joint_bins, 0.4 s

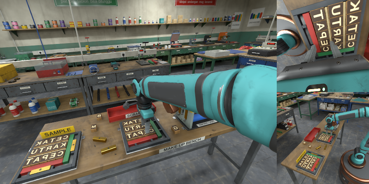R joints 2 -14 120 0 73 97, 506 -16 69, 0 -1 -100, 99 -15 0, 47. Camera 71 209 498, 82 -37 -43, -43 -90 -5

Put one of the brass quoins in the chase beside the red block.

79 133 122 128 128 168 65
